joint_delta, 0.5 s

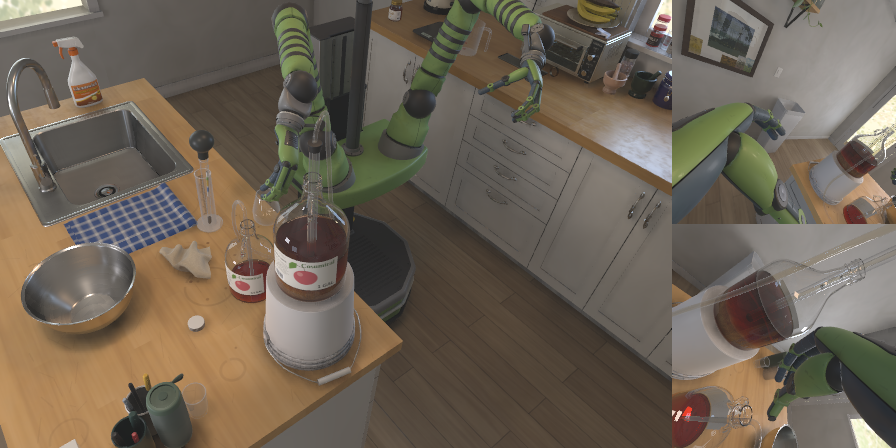R joints 43 -22 15 107 -46 39 3, 387 -628 341, -12 -54 -84, 91 -39 12, 31, tips 15 18 147, 23 64 144, 6 64 144. L joints -32 3 -11 97 40 41 3, 531 -2 440, -15 -85 -50, -98 19 -3, 118, tips 15 27 141, 23 -110 144, 6 -110 144. Torso joints 393. Camera 1195 -1095 1125, -55 47 -69, 61 79 5

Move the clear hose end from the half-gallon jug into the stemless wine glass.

R581511599556344551607501t500500500i500499500m500500499
